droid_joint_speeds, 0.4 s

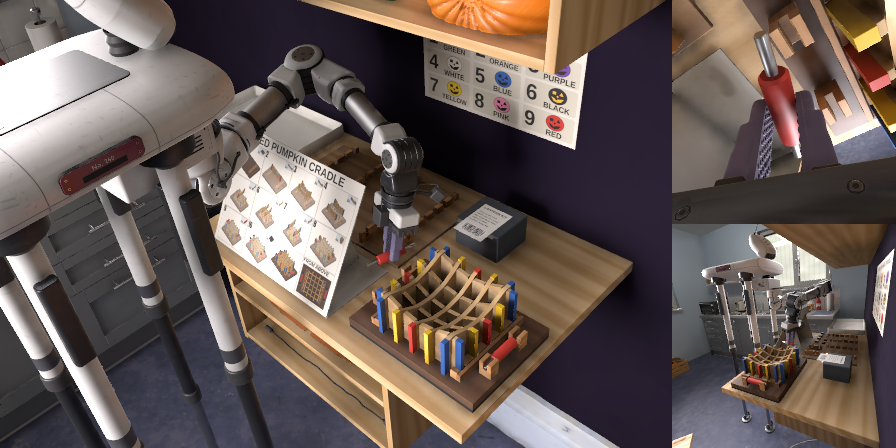R joints -10 103 93 122 70 79 -86, 457 -310 112, -19 4 -98, -38 -93 4, 19. Torso joints 676. Base. Camera -325 -1027 1034, 52 59 -62, 68 -72 -11

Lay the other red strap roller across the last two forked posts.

[0.08, 0.02, 0.03, -0.02, -0.07, -0.17, -0.61, 1.00, 0.000, 0.000, 0.000, 0.000]
